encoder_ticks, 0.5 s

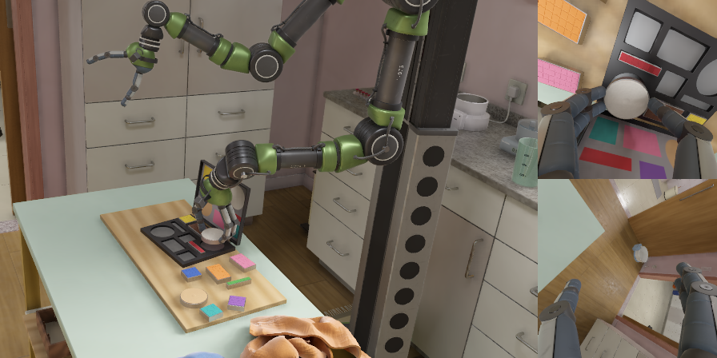R joints 0 31 87 9 -106 13, 756 -207 341, 77 -1 -64, 62 -23 75, 126, tips 0 -75 146, 12 74 147, -12 74 147. L joints 1 -4 92 32 -61 125, 484 180 61, 0 0 -100, 71 -70 0, 56, tips 0 36 145, 12 -37 147, -12 -37 146. Torso joints 802. Camera 681 1605 871, -21 -89 -41, -98 19 9
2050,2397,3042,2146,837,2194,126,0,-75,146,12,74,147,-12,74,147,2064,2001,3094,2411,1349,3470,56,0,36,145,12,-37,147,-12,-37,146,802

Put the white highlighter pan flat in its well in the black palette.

2050,2398,3041,2146,837,2194,126,0,-75,146,12,74,147,-12,74,147,2063,2007,3058,2419,1375,3453,42,0,27,144,12,-29,146,-12,-29,145,802
